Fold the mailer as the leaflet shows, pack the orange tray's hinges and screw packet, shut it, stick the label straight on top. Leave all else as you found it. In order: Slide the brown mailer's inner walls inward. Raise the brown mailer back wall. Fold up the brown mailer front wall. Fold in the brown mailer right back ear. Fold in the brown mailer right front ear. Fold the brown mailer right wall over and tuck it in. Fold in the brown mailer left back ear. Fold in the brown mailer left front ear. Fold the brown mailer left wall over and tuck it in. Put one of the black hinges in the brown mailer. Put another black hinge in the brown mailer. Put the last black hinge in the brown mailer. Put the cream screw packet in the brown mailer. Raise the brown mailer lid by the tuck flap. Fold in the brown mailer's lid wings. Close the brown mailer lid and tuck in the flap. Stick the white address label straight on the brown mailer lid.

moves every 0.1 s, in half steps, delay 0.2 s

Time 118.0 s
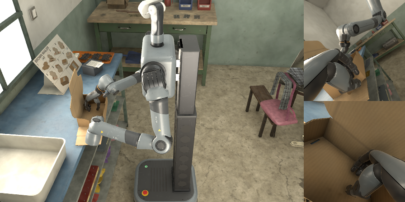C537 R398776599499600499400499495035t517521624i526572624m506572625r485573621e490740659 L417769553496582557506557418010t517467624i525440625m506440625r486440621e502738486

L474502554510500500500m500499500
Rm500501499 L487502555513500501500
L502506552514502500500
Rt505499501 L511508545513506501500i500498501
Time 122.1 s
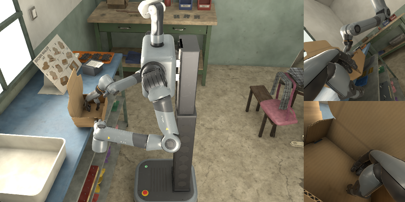C537 R398776599499600499400499495032t517524623i526572625m506573625r485573621e490740659 L423768542489582556515557419048t517486624i526421625m506422624r485421621e515734484

Rt504493502 L446456524481500496500
Rt504493502 L449464535484502498500
Rt503492502 L454472543489506498500
L465482545492516498500
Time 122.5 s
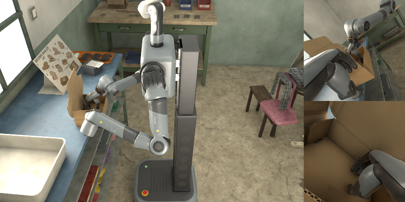C537 R397776599499600499400499495033t517523623i526572625m506573625r485573621e490740659 L411756546493591540516541410048t517486624i526421625m506420624r485421621e496734478

Rt503491502 L478492546490522500500
L487502548487516499500
Rt503490501 L492510549484506498500
L494522545477500499500m500498501
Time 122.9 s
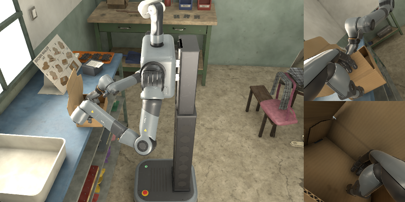C537 R397776599499600499400499495033t517523624i526572625m506573625r485573621e490740659 L405753555498594533506533406048t517486624i526421625m506421624r485421621e481733480

L495530539473500499500i500496500
Rt503490502 L496540529473500499500i501495500
Rt503489502 L495546521474500498500i500495500m500499500e476504521
L492548513477500499500i500498500m500499500
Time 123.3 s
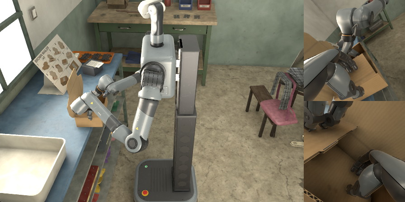C537 R397776599498600499400498495034t517522623i526572625m506573625r485573621e490740659 L405757563499598518504518402047t517486624i526423625m506420625r485421621e474733482

L488546508483500500500i500501500
Rt503488501 L489530502
L494512499497500499500m500501500
hold
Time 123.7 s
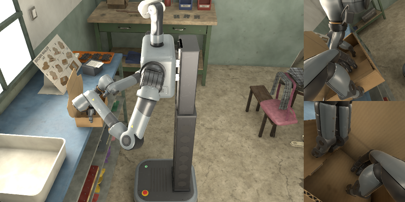C537 R397776599498600499400498495034t517522624i526572625m506573625r485573621e490740659 L404766566500600501504501400050t517486624i527419625m506419624r485421621e469733486

Lm500502500
Rt502488502 Lt500497500i500503500m500500501r500503500
L495506496t500495500i500505500m500500501r500505500
Rt502487502 L491508494t500495500m500500499r500505500
L487510492497500499500t500495499i500499500m500500499r500502500
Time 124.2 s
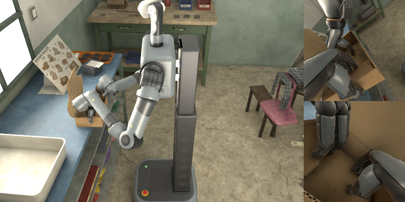C537 R397776599498600499400498495034t517522623i526572625m506573625r485573621e490740659 L403767566500600500504500400049t517485624i526421625m506419625r485421621e469733486

L486508493t500496500r500500499
L486508493497498499500t500496500
Rt501486501 L487508492t500497500
L488510493t500496500r500500501
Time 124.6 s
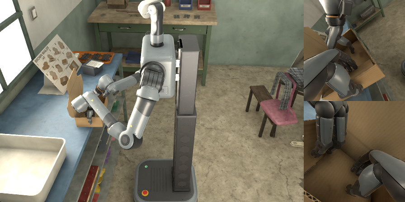C537 R397776599498600499400498495034t517522624i526572625m506573625r485573621e490740659 L402769565500600499504499400043t517479624i526421625m506418624r485423621e468733486

L488510493497500499500t500496500r500500501
L488508493
L488508493t500497500
Rt501486501 L488506493t500497500
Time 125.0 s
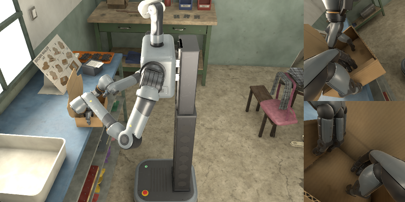C537 R397776599498600499400498495034t517522624i526572625m506573625r485573621e490740659 L400770563500600498505498400039t517475624i527420625m506418624r485421621e467732486

Rt501485500 L491506494t500497500
L491504494502500499500
L493504493504500499500t500498500
L494502495508498502500t500497500
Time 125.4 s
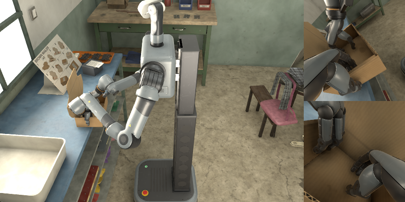C537 R397776599498600499400498495035t517521624i526572625m506573625r485573621e490740659 L398771562500600498504498400035t517471624i527420625m506418624r485421621e466732486

L494502495510498500500r500501499
L495500496510500500500t500497500
Rt501486502 L495500496507500500500t500497500r500501500
L495500496507500500500t500497500i500501500r500501500
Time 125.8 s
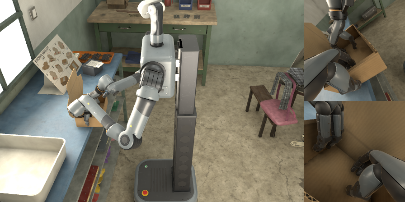C537 R397776599498600499400498495035t517521623i526572625m506573625r485573621e490740659 L397771561500600504505504400032t517468624i527420625m506418624r484420621e468732486

Rt501487502 L497498495510500500500t500497500i500501500r500501500
L498498497512500499500t500497500r500501500
L498498497512498499500t500497500i500501500
L498498497510498500500t500499500
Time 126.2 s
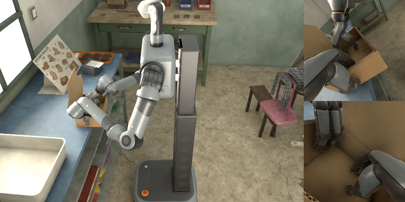C537 R397776599498600499400498495035t517521623i526572625m506573625r485573621e490740659 L397771561500600510504510401030t517465624i527419625m506418624r484419621e469733485

L498498497510500500500t501491497i500507500m500503500
L498500497510500500500t502480491i499513498m500507499r500504499
L498500497510500500500t503472486i499518496m500509498r500505499
L497498499507500500500t503475488i499516497r500505499
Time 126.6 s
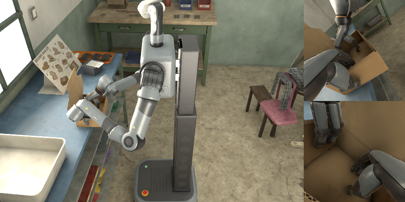C537 R397776599498600499400498495035t517521623i526572625m506573625r485573621e490740659 L397770561499598517504517402028t517463624i527420625m506418624r484419621e472733485

Rt502487502 Lt504477489i499513497m500506499r500504500
hold
Rt502488501 Li499514497r500504500
Lt504477489
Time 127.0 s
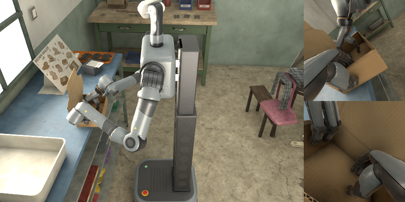C537 R397776599498600499400498495035t516521624i526572625m506573625r485573621e490740659 L397770560499598522505522403015t517457621i526426624m506424623r485423621e473734484

L496492505m500505499
Rt503488501 L498490504r500504499
L497488502
Lt504475488m500505499
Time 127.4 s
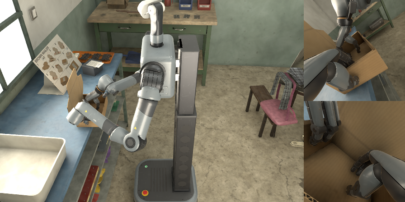C537 R397776599499600499400499495035t516521623i526572625m506573625r485573621e490740659 L397770560499598522505522403015t517458622i526427624m506425623r485424621e473734484

L495488503i499513497
hold
Ri500501500 Lm500505499
Li499514497m500506499
hold
Lm500506498
Rt503489502 Lt505474488
L497488502
L497486502
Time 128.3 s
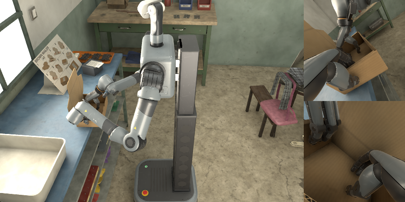C537 R397776599499600499400498495036t517521623i526573625m506573625r485573621e490740659 L397770560500598522505522402014t517458622i526428624m506426624r485425620e473733484

Rt503489501 L497484502
Lt505473487i499514497m500506499
Ri500499500 L496488501
L496490501
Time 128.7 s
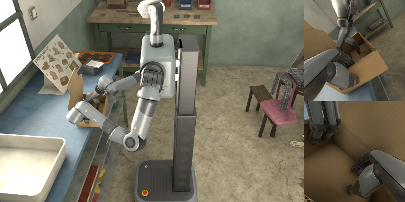C537 R397776599499600499400498495035t517521624i526573625m506573625r485573621e490740659 L398769560500598522505522402014t517458623i526428624m506426624r485425620e473733484

Li499515496m500507497
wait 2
L496490501
hold
R508534502t503490501 L497490499
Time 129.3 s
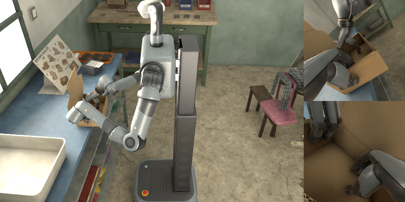C537 R397776599499600499400499495035t517521623i526573625m506573625r485573621e490740659 L397768560499598522504522403014t517458623i526428624m506426624r485425620e473733484

L497488499
hold
L497484499
Lr500502500
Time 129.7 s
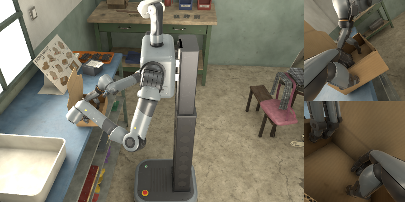C537 R397776599499600499400499495035t517521623i526572625m506573625r485573621e490740659 L397767560499598522505522403011t517457623i526430624m506428623r485426620e473733484

Ri500501500 Lm500505499
Rt503493501 Lm500505499r500503500
Rt503495501 Lr500503500
Lm500505499
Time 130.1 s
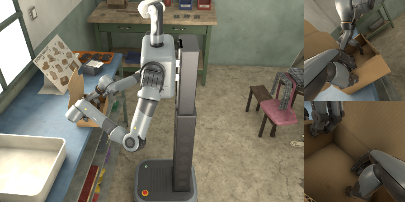C537 R397776599499600499400499495038t517518623i526572625m506572624r485573621e490740659 L397765560499597522505522403008t517454622i526431624m506429623r485427620e472733483

Rt503497501 Lm500505499r500504499
Rt502498501m500501500 L498502501492500498500r500504499
Rt502499501 L498502504479500497500
Rt502500501 L497502507472500497500t505476488r500503500
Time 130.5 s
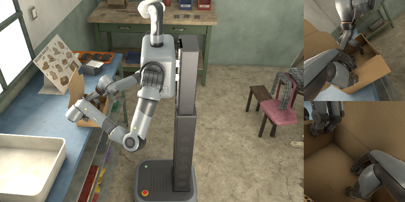C537 R397776599499600499400499495039t517517624i526573625m506572624r485573621e490740659 L397765560499598522504522402008t517454622i526431624m506429623r485427620e472732483

Rt502500501 L497504507469500497500r500503500
Rt502501501 L499516506472500497500
L499530506476500497500
Rt502501501 L501544504476498497500
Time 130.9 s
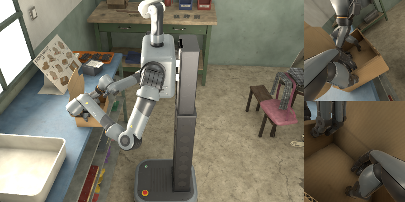C537 R398776599499600499400499495038t517518624i526573625m506573624r485573621e490740659 L397765560499600502504502400009t517456623i526431623m506430623r485429620e465730484

L499558503475498495500t504472486i499512498r500503500
L500560500481500493500
Rt502499501 L499552496
hold
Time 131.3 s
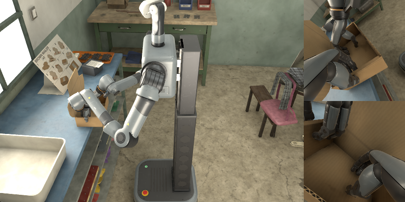C537 R399776599499600499400499495036t517521624i526573625m506573624r485573621e490740659 L397767561498599488505488401012t515459624i525432623m506429623r485429620e461729486

hold
L498548494488500493500
L498548494483500492500
L498548494483500492500
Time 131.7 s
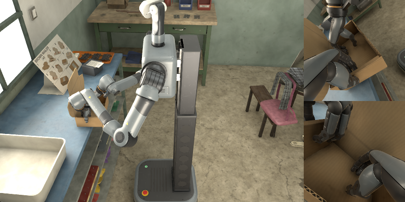C537 R399776599499600499400499495035t517521624i526573625m506573624r485573621e490740659 L397767561498599487505488401012t515459624i525432623m506429623r485429620e461729486

Rt502498501 L498548494483498492500
L498552494483498492500
L497554492484500491500
L497556492486500493500
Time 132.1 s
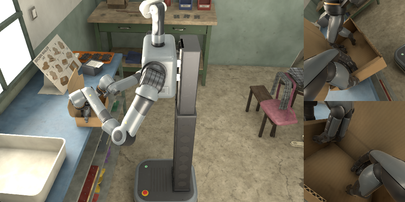C537 R399776599499600499400498495035t517521624i526573625m506573624r485573621e490740659 L397767562498598480505480402013t515461624i525433623m506429622r485430620e458729488

L499558491486500493500t507466484r500503500
Rt502497500 L498556489
hold
L498554487490498492500
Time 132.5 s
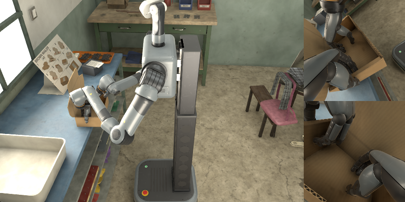C537 R399776599498600499400498495035t517522624i526573625m506573624r485573621e490740659 L397768562498597476505476403015t514463624i525433623m506429622r485430620e457728489

Rt501497501
hold
hold
L499540488497500495500
L499526488504500495500
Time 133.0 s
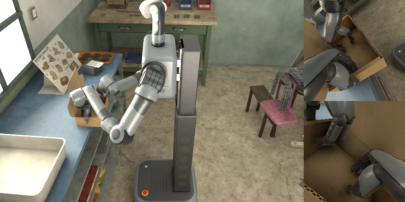C537 R399776599498600499400498495036t517521623i526573625m506573624r485573621e490740659 L397768562498597475505475403015t514463624i525433623m506429622r485430621e456728489

L500514493509500496500
L499504496512500499500
L501502497513500498500i499513496r500505499
L499502498516500499500e525510498
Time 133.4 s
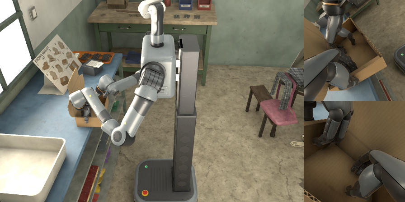C537 R398776599499600499400499495038t517519624i526573625m506573624r485573621e490740659 L397768562498599483504483402014t514461624i526431624m506428623r485429621e459729487

Rt502501500 L497502499516500499500
Rt502502500 L498500501518500498500t506470485i499514496r501506498
L498500501519500499500
Rt502503501 L498500501519500499500
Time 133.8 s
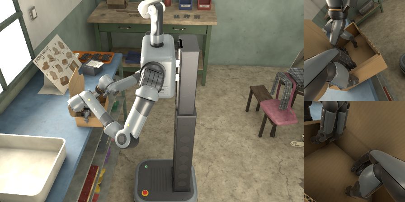C537 R398776599499600499400499495038t516518623i526572625m506573624r485573621e490740659 L397768561499600497504497400011t514458623i525432624m506429623r485429621e465731486

Rt502504501 L498498501519500499500t506472486
Rm500500501 L499498503521500498500
Rt502505500 L499496503521500498500
L498496504519500499500
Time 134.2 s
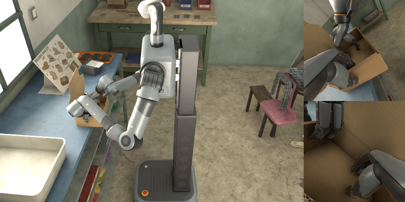C537 R398776599499600499400499495038t517518624i526572625m506573624r485573621e490740659 L397768561499600509505509401008t514457623i525434624m506431623r485430621e468732485

Rt502506500 L499496506512500499500r500505499
hold
hold
Rt502507499 Lr500505499
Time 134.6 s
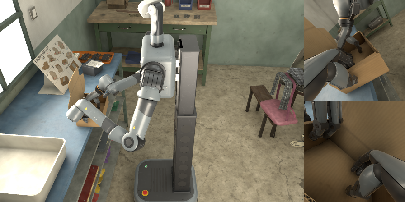C537 R398776599499600499400498495038t517518624i526573625m506573625r485573621e490740659 L397768560500598519505519402006t514456623i525435624m506432623r485430621e471733484

hold
Rt502508499
Lt507474487r500506499
Rt503509499
L500496507504502499500
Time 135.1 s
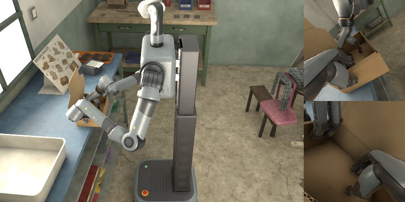C537 R398776599499600500400498495038t516519624i526573625m506573625r485573621e490740659 L397768560500598519505519402006t514456623i525435623m506432623r485431621e471733484

L499496506509502499500
Rt503510499 L499496503512500499500r500504499
Rm500499500 L499496503514500500500t507472487i499511497m500503500r500506498
Rt503511499 L499496503514500500500
L499496503513500498500i499511496
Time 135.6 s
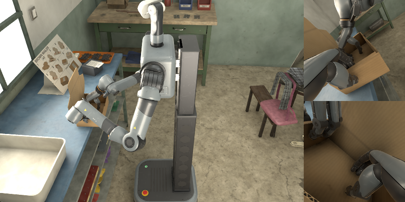C537 R398776599498600499400498495038t517519624i526573625m506573625r485573621e490740659 L397768560500597524505524403005t514456622i525436623m506433622r486432621e473733484

L499496503513500498500m500503499
Rt503512499
hold
hold
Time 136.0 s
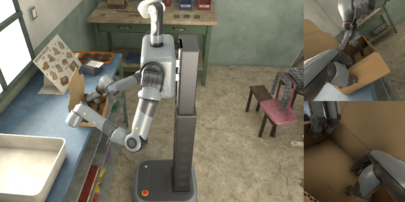C537 R398776599498600499400498495038t517519624i526573625m506573625r485573621e490740659 L397768560500595532505532405005t514456623i525436624m506433623r485431621e475734485

Rt503513499 L498494508490500500500
L498494511477500501500
L499496513470500501500
Rm500498500 L499498513470500501500
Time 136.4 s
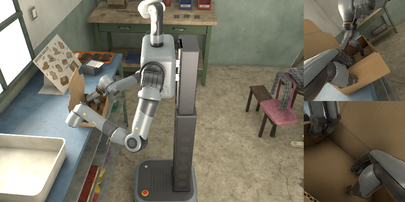C537 R398776599498600499400498495038t517519624i526573625m506573625r485573621e490740659 L397768560500596526505526404005t514456623i525436623m506433623r485431621e472733484

Rt503513498 L501504512476500500500
Ri500499500 L500510510480500499500i499510497
L500516510480500499500
Ri500498500 L501522509480500499500
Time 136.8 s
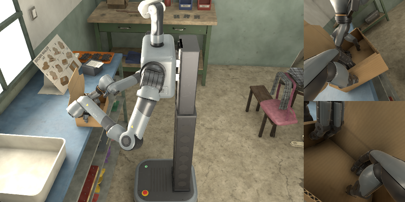C537 R398776599499600499400499495036t516521624i526574625m506572624r485573621e490740659 L397768561499600507505508400004t514456623i525437623m506434623r486433621e468731484

Rt504511499m500501500 L501526509479502497500
L501530509481502496500
Rt505509499 L501530509488500496500t507470485i499509497r500503500
Ri500501500 L502530506
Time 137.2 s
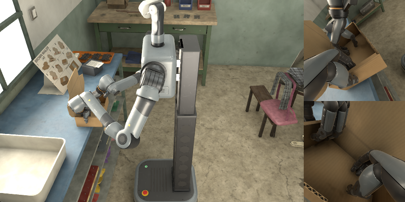C537 R399776598499600499400499495033t516523623i526572625m506572625r485573621e490740659 L397768561497600491505491400004t514456623i525437623m506434623r486433620e463730486

Rt505508499
hold
Rt505507499 Lr500504499
Rt505507500
R493522504t503507500i500497500m500497500r500497500 L501526504
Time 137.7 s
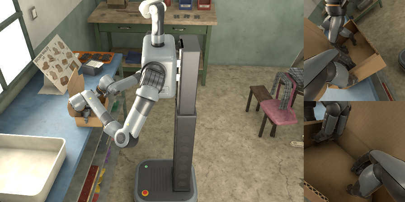C537 R399776599499600500400499495033t516523623i526573625m506572625r485573621e490740659 L397768561497599488505489401004t513456623i525437623m506434622r486433621e462730486

R495488503t501505500i500495500m500495500r500495500 L499512503498502497500
R497446502i500495500m500495500 L501500502500500500500
R498410501t499503499m500499499r500496500e481496503 L501498497
R507402503t501513497i499492498m500497499e473494504 Lt507473486i499512496m500504498
R510412515501502502500t500499500i500498500m500499500e481494503
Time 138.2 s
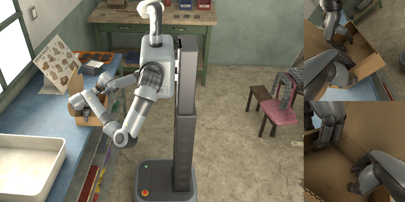C537 R398766599499600499400499495023t517528623i525568625m506568624r486568621e488740660 L396768562496599489505489401004t514454623i525434623m506432623r486432621e463730485

R509428530501504502500t500505499i500495499m500497500e491492508 L501502497
R507448556501508502500t499493502i500503501m500500501 L483504500
R509464581501512504500 L468502502500504500500
R511472591501512504500 L463500506
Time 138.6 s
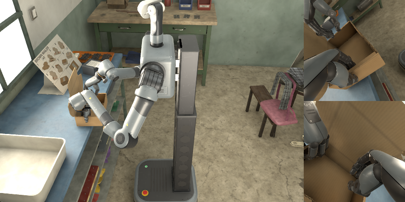C537 R400750604497600500400497498016t517533622i525563624m506566624r486566621e486739661 L397768561497599489505489401004t514454623i525434623m506432623r486432621e463730485

R512474593501514504500 L461504507498504501500
R512474593501514504500 L461508507
R511476591502512503500 L462506504498502501500
R508476584503512505500e547514470 L465506502500502500500t506474487m500504499
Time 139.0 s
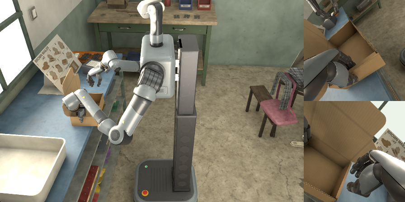C537 R402744624494600500400494508022t517528624i525566625m506566625r486566621e496736668 L388768562496599489502489401004t514454623i525434623m506432623r486432621e457728488

R506476576502512506500e539554387 L468506502500502500500
R508478576501512504500e516564335 L467506501500504500500
R511478584502514503500e484546330 L464506500
R510478590504514502500e458524364 L461508503498502501500
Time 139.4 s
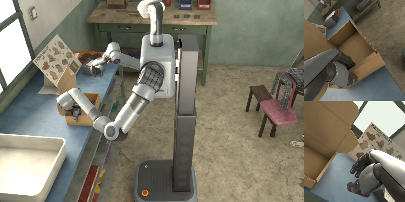C537 R404738643490599501402490516022t517528624i525566625m506566625r486566621e506740659 L381768563496599489500489401004t514454623i525434623m506432623r486432621e451726492

R510478593502514503500e453508423 L459508504498502501500
R508484572502510503500e467502476 L469506504498502501500
R504492534e486500497 L485506503
R499496506502502499500
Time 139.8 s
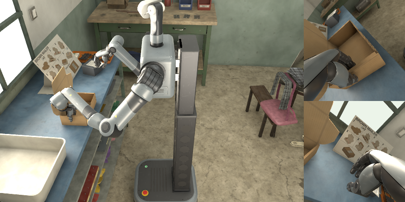C537 R407733662487599503404486526022t517528624i525566625m506566625r486566621e499746632 L372768564496599489498489401004t514454623i525434623m506432623r486432621e445723496

L501508497500500500500
hold
hold
hold
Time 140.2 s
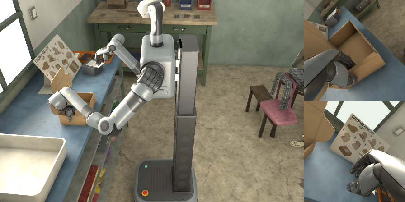C537 R407732664487599504405486527022t517528624i525566625m506566625r486566621e497746632 L371768564495599489497489401004t514454623i525434623m506432623r486432621e444722498

Lt505474487
R497504499
R496504501
hold
